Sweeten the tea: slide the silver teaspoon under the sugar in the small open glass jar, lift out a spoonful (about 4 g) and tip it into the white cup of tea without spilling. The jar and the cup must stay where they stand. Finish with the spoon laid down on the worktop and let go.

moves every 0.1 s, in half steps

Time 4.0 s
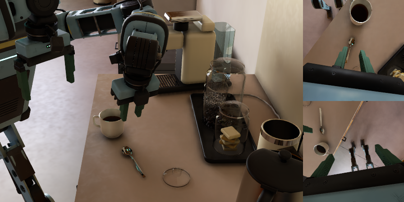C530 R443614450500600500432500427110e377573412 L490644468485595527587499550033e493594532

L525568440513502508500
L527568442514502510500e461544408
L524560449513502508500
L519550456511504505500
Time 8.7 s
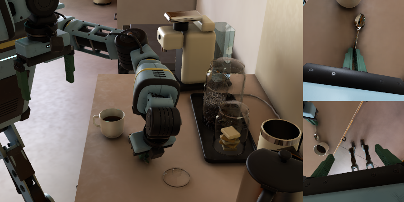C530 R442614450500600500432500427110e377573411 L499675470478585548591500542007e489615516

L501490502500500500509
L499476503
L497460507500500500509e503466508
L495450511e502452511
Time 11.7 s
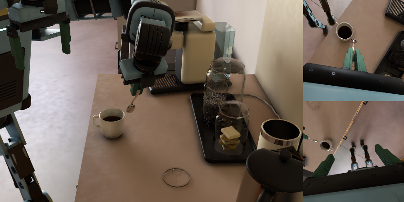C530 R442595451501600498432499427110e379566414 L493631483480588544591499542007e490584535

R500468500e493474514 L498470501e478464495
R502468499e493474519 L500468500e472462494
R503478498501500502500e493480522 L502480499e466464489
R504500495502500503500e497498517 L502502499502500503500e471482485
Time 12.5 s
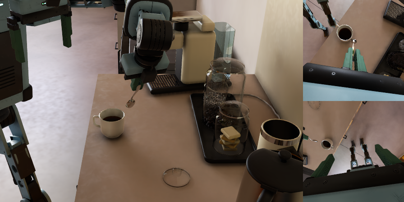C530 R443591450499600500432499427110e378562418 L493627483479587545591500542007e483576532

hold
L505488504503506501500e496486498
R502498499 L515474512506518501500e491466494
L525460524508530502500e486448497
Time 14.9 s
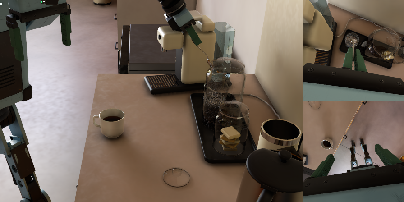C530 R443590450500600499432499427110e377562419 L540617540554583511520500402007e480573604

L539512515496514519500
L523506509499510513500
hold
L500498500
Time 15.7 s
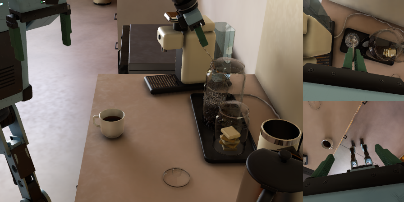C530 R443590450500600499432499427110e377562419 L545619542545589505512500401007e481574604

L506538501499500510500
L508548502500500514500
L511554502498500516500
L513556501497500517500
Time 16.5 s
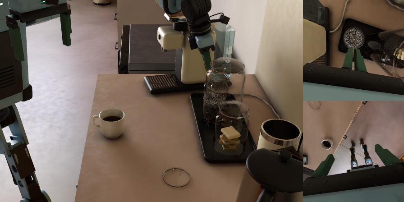C530 R443590450500600499432499427110e377562419 L551642543526596503512500401007e484579597

L507522500
L506518501
L506518501498500501500
L506516501499500503500
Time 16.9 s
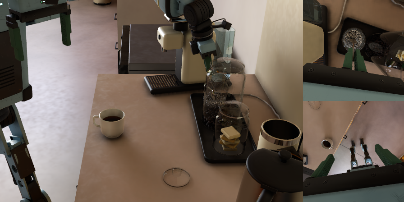C530 R443590450500600499432499427110e377562419 L552646543525597503512500401007e485580595

L503510501
hold
hold
hold
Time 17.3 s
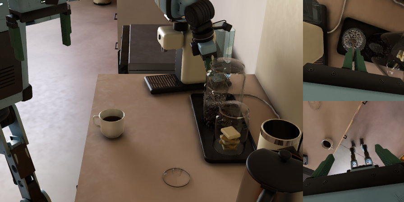C530 R443590450500600499432499427110e377562419 L552646543525597503512500401007e486580595

hold
hold
hold
hold
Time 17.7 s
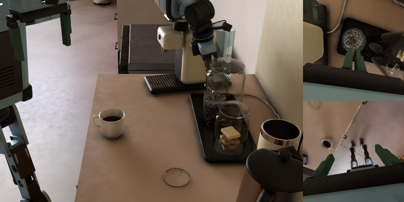C530 R443590450500600499432499427110e377562419 L552646543525597503512500401007e486580595

hold
hold
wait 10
Le501486494
Le500478493
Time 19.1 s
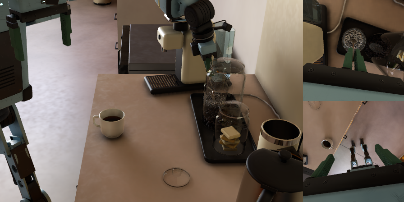C530 R443590450500600499432499427110e378562419 L553646543525597503512500401007e486579594

L500500500e501476490
Le500472488
Le498472489
Le498472487
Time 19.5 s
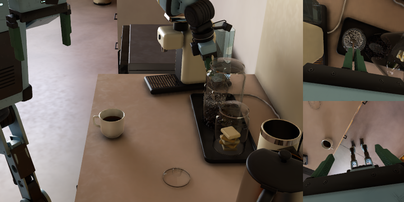C530 R443590450500600499432499427110e378562419 L553647543525597503512500401007e485573592

L499500503e500478488
Le499482491
hold
hold
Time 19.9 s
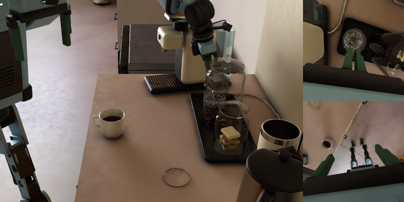C530 R443590450500600499432499427110e378562419 L553646543525597503512500401007e485569590

hold
hold
hold
hold
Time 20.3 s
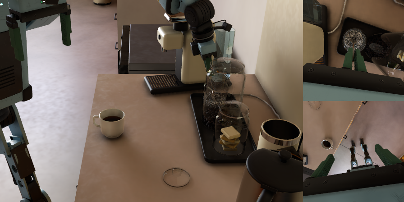C530 R443590450500600499432499427110e378562419 L553646543525597503512500401007e485569591

hold
hold
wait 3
L500502500501496494500
L501504497502494489500
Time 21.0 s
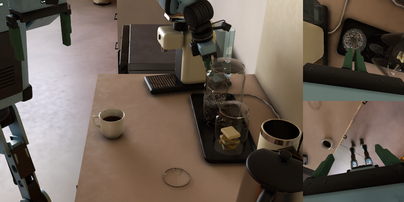C530 R443590450500600499432499427110e378562419 L553647543526596504513500401007e485569591

L501504497502494484500e498512516
L502506499502494482500
L503506501502494482500e500516512
L506502498502494484500
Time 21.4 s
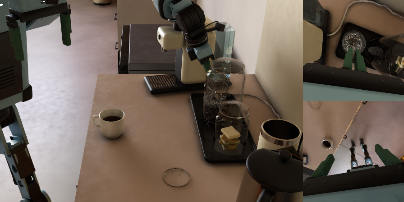C530 R443589450500600499432499427110e378562418 L553648543539592507519500402007e485572594

L506504498501496487500e501512504
L506504498502496489500
L502498499503494486500e500512507
L496494498505494482500e499514510
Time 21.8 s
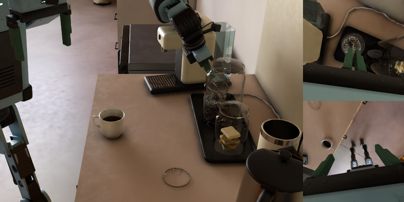C530 R443590450500600499432499427110e377562419 L554648543547587511523500403007e485574594

L488490496505494478500e499518513
L486486493505494478500e497516514
L484488494504496481500e499518510
L484490494506498480500e499518510
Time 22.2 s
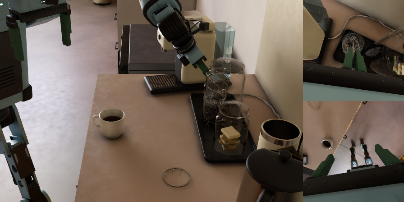C530 R443590450500600499432499427110e378562419 L551645541560578516526500403007e484578597

L483490497505500478500e497520514
L483492497506504477500e498522511
L482494498505504475500e498522511
L482498498507504474500e498524511
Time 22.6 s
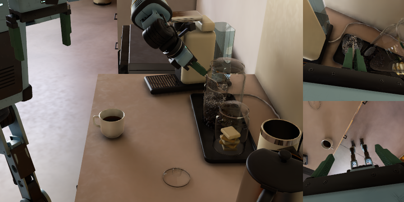C530 R443590450500600499432499427110e378562418 L547644541574565518524500403007e484582599

L482498498507506474500e498524508
L479498497506508472500e497522509
L476504499506508472500e498526508
L477500498504508473500e497524507
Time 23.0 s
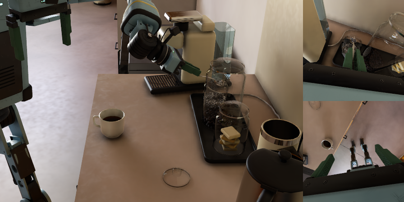C530 R443590450500600499432499427110e377562419 L543643541585549517520500402007e483588601

L478506500504508473500
L479504502504508473500
L482508502505508478500
L487506502502506482500
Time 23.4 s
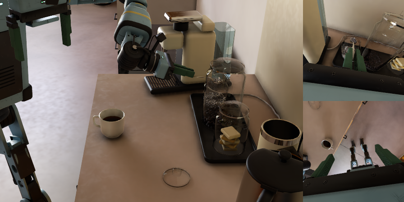C530 R443590450500600499432499427110e377562419 L538644541594532513514500401007e483592601

hold
hold
hold
hold
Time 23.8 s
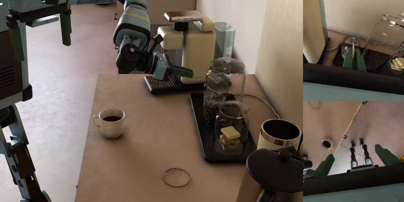C530 R443590450500600499432499427110e377562419 L538645541595528512513500401007e483592601

hold
hold
hold
L500500500530510502500e498510504
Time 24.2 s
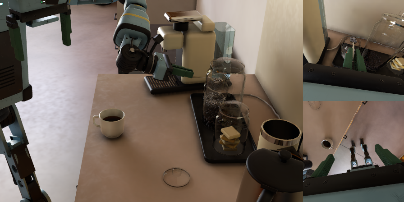C530 R443590450500600499432499427110e377562419 L538645541595528512512503401007e483592601

L500500500554516505500
L498500501538512504500
L500498500509502499500
L500500500473492496500
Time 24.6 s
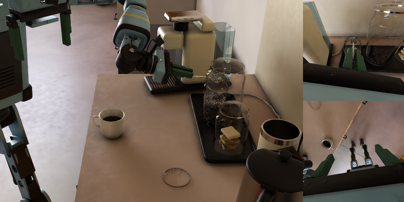C530 R443590450500600499432499427110e378562419 L538645541595527512506523403007e483593602

L500500500443484494500
L500500500432480494500
L500500500433480493500
L500500500459488496500
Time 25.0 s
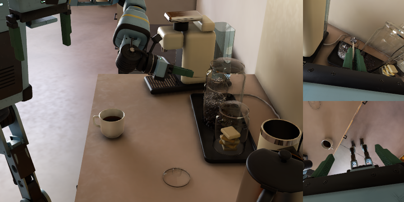C530 R443590450500600499432499427110e378562419 L538645541595528512519476405007e483595603

L500500500492498498500
L500500500528508503500
L500500500553514504500
L497500499540512495500
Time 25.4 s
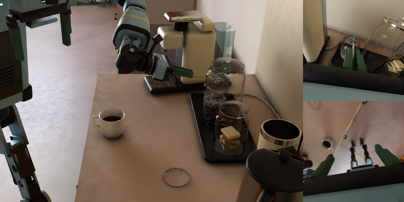C530 R443590450500600499432499427110e378562419 L538645541596526512513498401007e483595602

L494500499516504487500
L494498502503500483500
L496492501501500483500
L494484499501500487500
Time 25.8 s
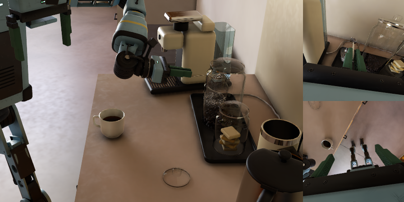C530 R443590450500600499432499427110e378562418 L536644541598514512512500401007e484596600

L491480501502502492500
L478484503499510496500
L462492504499518498500
L453496505500522500500
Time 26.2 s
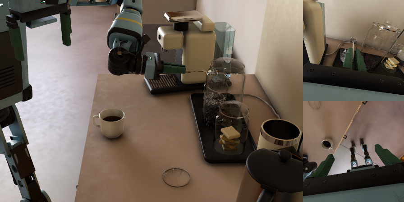C530 R443590450500600499432499427110e378562419 L530641541599512503503500400007e482596605

L453498505500526500500
L452502503500530500500
L452502500500534500500
L458504499501536502500
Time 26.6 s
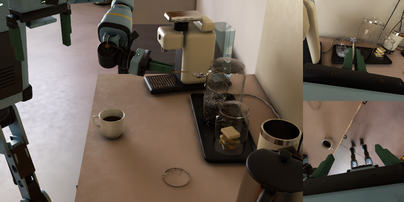C530 R443590450500600499432499427110e378562418 L520641542597512480480500402007e474596617

L465506494501538502500
L470508491498538501500
L472510490498536501500
Re500500500 L472508487501536502500e463484534
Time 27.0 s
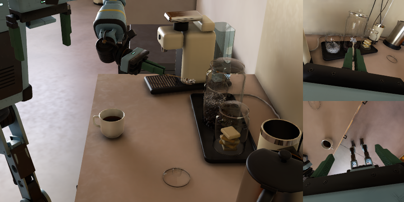C530 R443590450500600499432499427110e378562418 L514643540589513457457500410007e463594628

L473506484501536502500
L470506484500538500500
L466504484500538500500
L460504483501536502500
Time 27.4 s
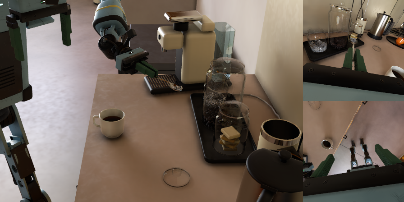C530 R443590450500600499432499427110e378562418 L507644536571514432431500428007e457591634

L459502481501536502500
L455502479500536500500
L451502480500536500500
L448500479501536502500
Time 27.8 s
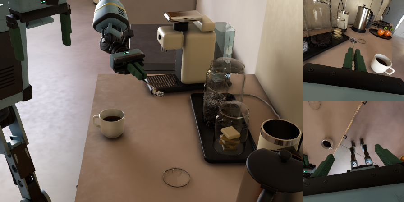C530 R443590450500600499432499427110e378562418 L496645532550515415414500449007e453589636

L447500477502534499500
L449502476502532499500e500502500
L449504476500532500500
L452506479500530500500
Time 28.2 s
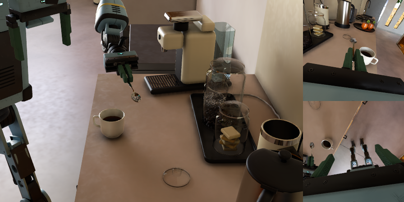C530 R443590450500600499432499427110e377562419 L485645527528516405404501471007e453589636

L455510479501526502500
L461508478500522500500
L464508478500520500500
L472510483500518500500
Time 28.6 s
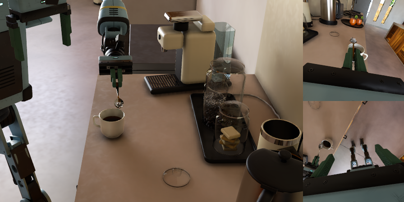C530 R443590450500600499432499427110e377562419 L477647522512517402401500488007e457589634

L478510485500514500500
L485506488500510500500
L490504492500506500500
hold
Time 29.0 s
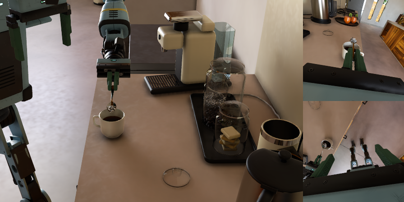C530 R443590450500600499432499427110e377562419 L474649520506517402400500494007e460590631

hold
hold
L500500500
hold
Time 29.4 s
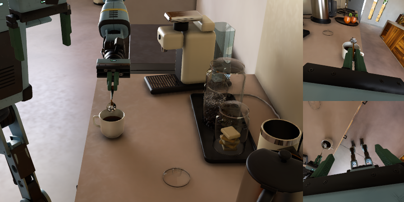C530 R443590450500600499432499427110e377562419 L474649520506517402400500494007e460590631

hold
hold
L500502500505500508500
L501504502512498514500
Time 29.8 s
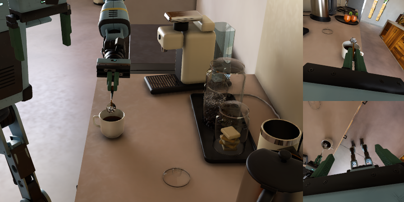C530 R443590450500600499432499427110e377562419 L474649520505520402400496494007e460590631

L502504503515494519500
L501504502517494522500
L501504502515492531500
L503504501510486541500
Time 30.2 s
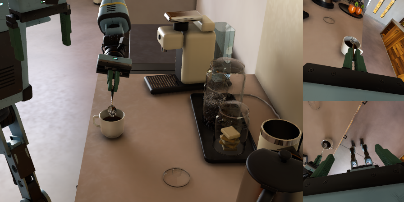C530 R443590450500600499432499427110e377562419 L474650520505531405403481488007e458587632

L500502500504480557500
L500500500499474572500
L500500500497472579500
L500500500498472580500
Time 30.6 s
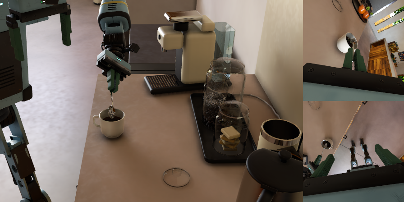C530 R443590450500600499432499427110e377562419 L474650520505534406433431472007e459586632

L500500500497472579500
L500498500497470579500
L500498500496470582500
L500500500497472579500
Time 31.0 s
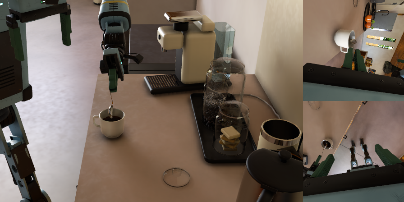C530 R443590450500600499432499427110e377562419 L474650520505534406492406466007e460584631

L500502500497476569500e500502500
L502500499498480556500
L502498499499488532500
L500500500499496510500
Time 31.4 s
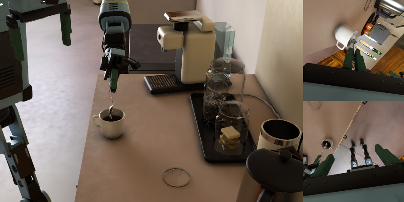C530 R443590450500600499432499427110e378562419 L474650520505534406526409468007e461584630

hold
L498500501500500500500
hold
L500498500501500497508
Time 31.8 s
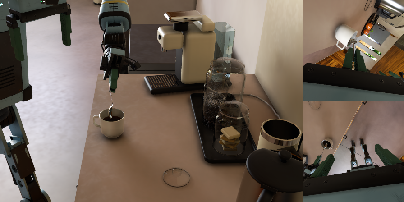C530 R443590450500600499432499427110e378562419 L474650520505534406527409468007e461584630

L504486499503504486500
L509470499504508473500
L511458498506510458508
L514456496509512448500
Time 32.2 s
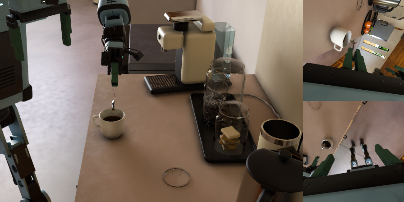C530 R443590450500600499432499427110e378562419 L476643520508537407502407463008e458581632

L518468495514514445500
L526482495516514444500
L529494493517514446500
L531500492521514448500
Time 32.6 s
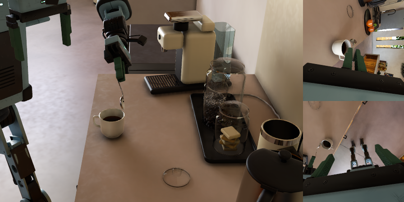C530 R443590450500600499432499427110e378562419 L481640518515544412461420454008e456582634

L531504492522514450500
L531506492524514449500
L532508491525516450500
L534510490526518452500
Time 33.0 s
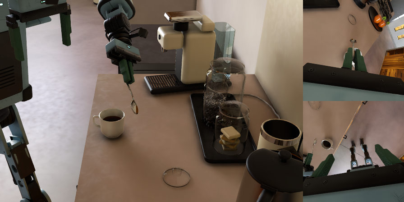C530 R443590450500600499432499427110e378562419 L487641517523552418434447448008e459586632

L536516489530520454500
L537520488531520456500
L534528487528516462500
L531536489525512472500
